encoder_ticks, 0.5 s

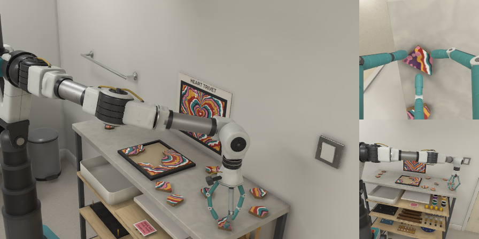R joints 83 86 -95 51 98 -78 -83, 306 -880 28, 0 0 -100, 69 72 0, 47, tips 0 -30 199, 26 15 199, -26 15 199. Torso joints 392. Base. Camera -549 -1445 792, 68 63 -38, 70 -72 6
2987,3029,963,2623,3163,1156,1107,47,0,-30,199,26,15,199,-26,15,199,392,0,0,2048

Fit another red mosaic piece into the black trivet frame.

2974,3025,959,2619,3174,1169,1104,45,0,-27,199,23,13,199,-24,14,199,392,0,0,2048
